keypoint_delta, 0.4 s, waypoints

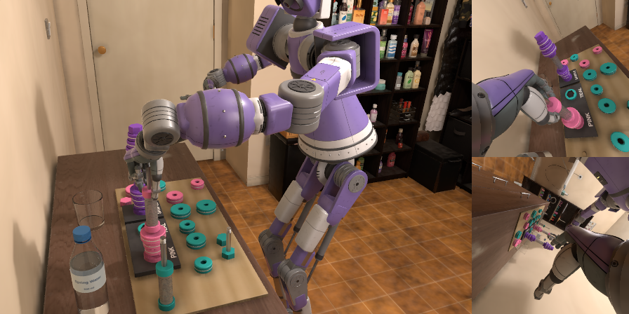R -161 474 1515, -80 15 -59, 59 0 -81, 96, tips 15 -12 123, 21 106 124, 4 106 125, -13 107 122. L -185 464 812, 0 100 0, 61 0 -80, 32, tips 15 -22 125, 24 -69 125, 7 -69 126, -10 -43 56. Base. Camera 677, 1 42 91, 100 -3 0

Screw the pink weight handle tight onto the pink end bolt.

R500500499t500500500r500500500 L500500500535500529470500471t500506500i500493500m500492500r500501504 B500500500
